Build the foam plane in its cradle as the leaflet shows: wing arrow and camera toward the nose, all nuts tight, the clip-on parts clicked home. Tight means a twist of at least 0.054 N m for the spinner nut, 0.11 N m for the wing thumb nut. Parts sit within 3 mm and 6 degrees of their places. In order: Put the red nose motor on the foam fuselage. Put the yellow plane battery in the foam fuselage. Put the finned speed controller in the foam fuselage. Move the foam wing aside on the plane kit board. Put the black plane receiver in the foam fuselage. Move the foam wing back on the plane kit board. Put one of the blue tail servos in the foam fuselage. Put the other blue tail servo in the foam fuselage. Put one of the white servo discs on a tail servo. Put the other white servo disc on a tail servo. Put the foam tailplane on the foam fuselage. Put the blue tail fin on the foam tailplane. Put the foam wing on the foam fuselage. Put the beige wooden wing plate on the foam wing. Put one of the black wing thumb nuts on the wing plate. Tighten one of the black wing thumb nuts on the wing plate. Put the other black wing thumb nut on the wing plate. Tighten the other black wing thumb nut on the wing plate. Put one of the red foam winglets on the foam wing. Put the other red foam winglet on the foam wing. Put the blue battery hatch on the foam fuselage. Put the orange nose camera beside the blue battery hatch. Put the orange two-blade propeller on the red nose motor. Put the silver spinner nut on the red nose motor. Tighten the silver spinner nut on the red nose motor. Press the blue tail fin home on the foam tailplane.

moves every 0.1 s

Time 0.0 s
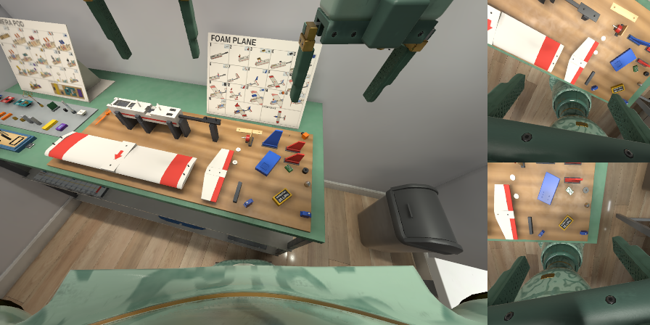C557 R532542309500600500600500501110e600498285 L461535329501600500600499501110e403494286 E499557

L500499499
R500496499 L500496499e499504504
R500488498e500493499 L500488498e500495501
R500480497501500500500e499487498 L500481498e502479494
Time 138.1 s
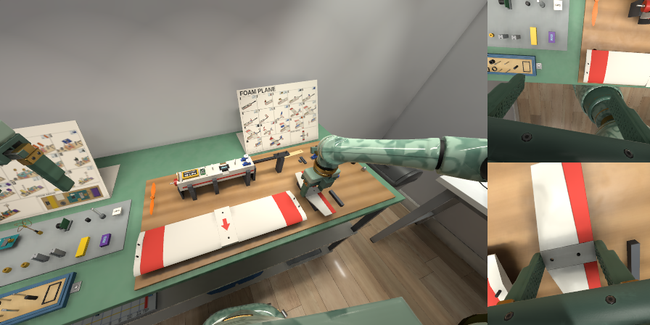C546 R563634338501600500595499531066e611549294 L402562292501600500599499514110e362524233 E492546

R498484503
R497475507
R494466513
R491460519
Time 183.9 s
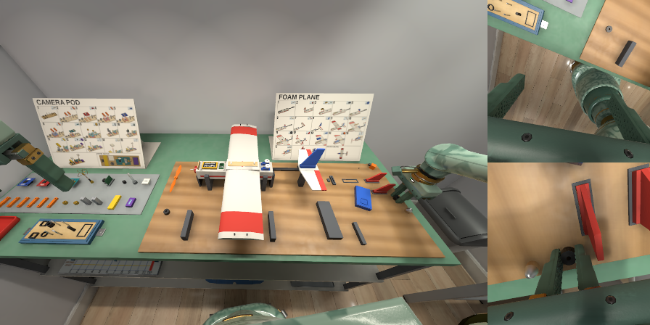C546 R645639333501600499501501600018e627550272 L402562292501600500599499514110e362524234 E492546

R500486500
R498474500
R496465499500498500500
R487461501500493500500
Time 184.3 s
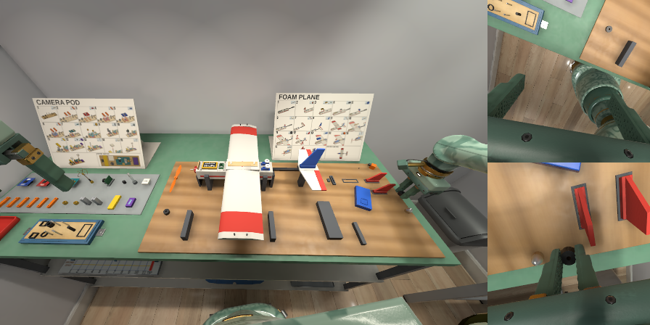C546 R644630333501600499500501600018e629547268 L402562292501600500599499514110e362524233 E492546

R476460502499488500500
R462464504499482501500
R452470505499476501500
R445475506499472501500
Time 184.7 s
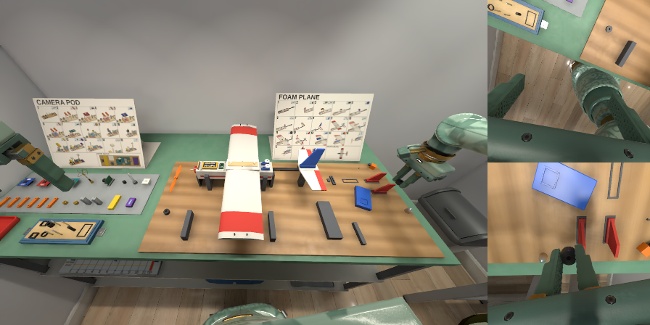C546 R630615335501600499475501597018e631543265 L402562292501600500599499514110e362524234 E492546

R441476506500470500500
R439477507500469500500
R439477506499469501500e491493522
R439477507499469501500
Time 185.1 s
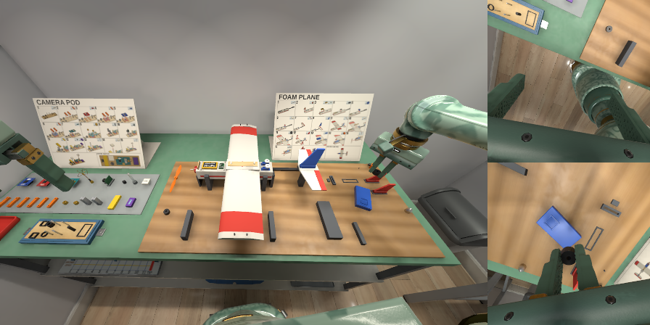C546 R605605338501600499436501577018e628542271 L402562292501600500599499514110e362524234 E492546

R439477507499470501500
R439478506499470501500
R440477506500470501500
R440477506500470500500
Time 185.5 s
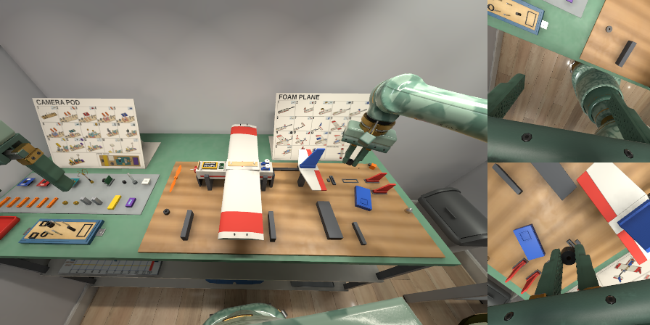C546 R580595341501600499409501542018e621539283 L402562292501600500599499514110e362524234 E492546

R440477506500470500500
R440482506500470501500
R440487507500470501500
R440495507500469501500
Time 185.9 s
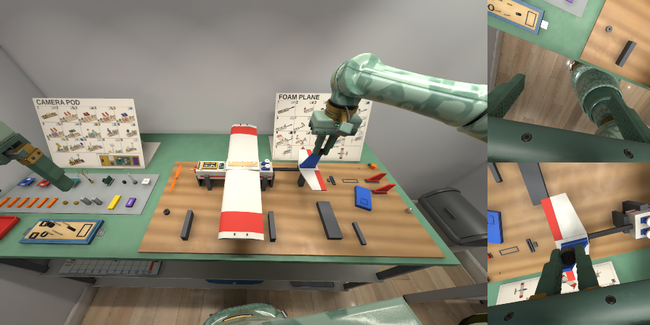C546 R554588344501600499400501499018e608536297 L402562292501600500599499514110e362524234 E492546

R439502507500469501500
R439509507500469501500
R439513507501470501500e452510525
R438516507501469501500
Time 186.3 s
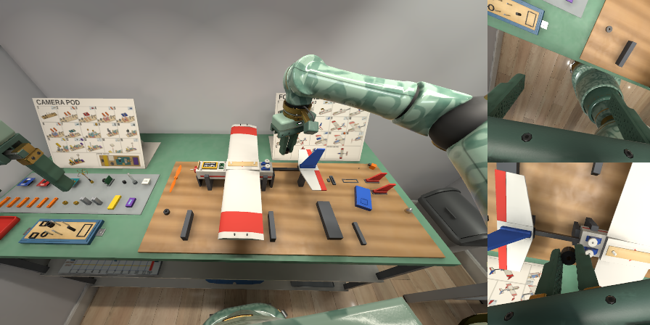C546 R531590347501600498409500459018e589539310 L402562292501600500599499514110e362524233 E492546

R438516507501469501500
R438516507501469501500
R440516507501470501500
R446515506501473501500
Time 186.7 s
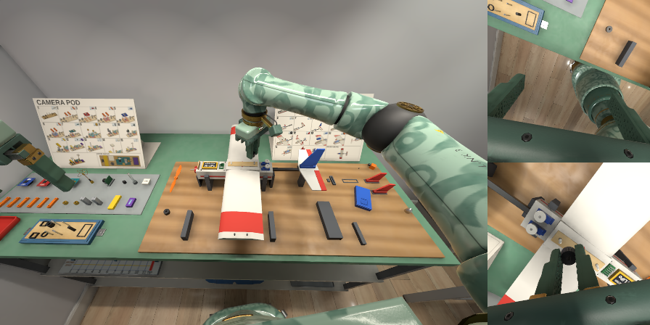C546 R502597351501600498440499420018e564546316 L402563292501600500599499514110e362524233 E492546

R454513506501477501500
R468509505501483501500
R480507503501489501500
R491503502
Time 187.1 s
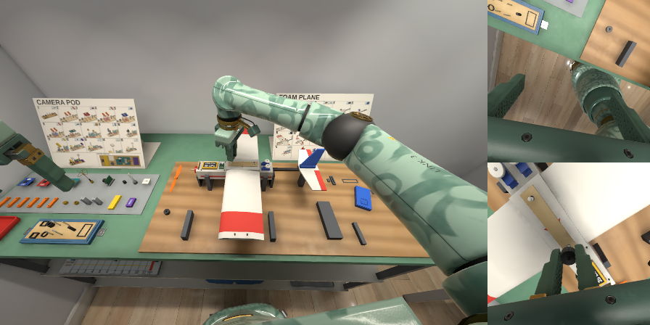C546 R487602352501600498464499407018e548550315 L402563292501600500599499514110e362524234 E492546

hold
R501500500
hold
hold
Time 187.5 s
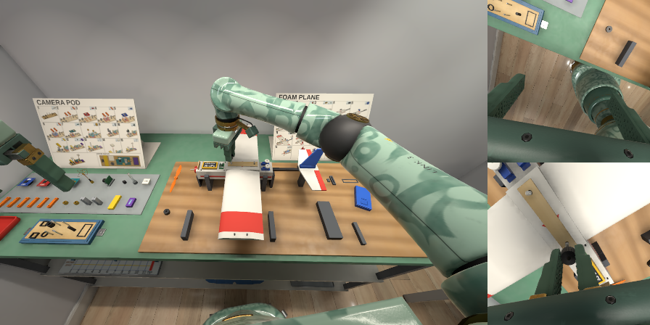C546 R486602353500600499464499407018e547551315 L402563292501600500599499514110e362524234 E492546

hold
hold
hold
R501500500
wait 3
R501501500
R501503500501500499500
R501506500
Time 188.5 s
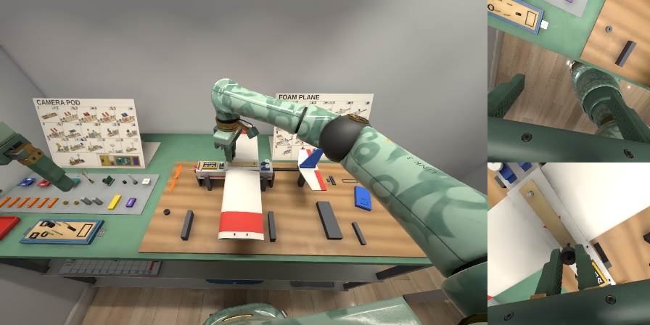C546 R487603353501600500464500407018e547551315 L402563292501600500599499514110e362524234 E492546

R500508500
R500509500
R500509500
R500508500
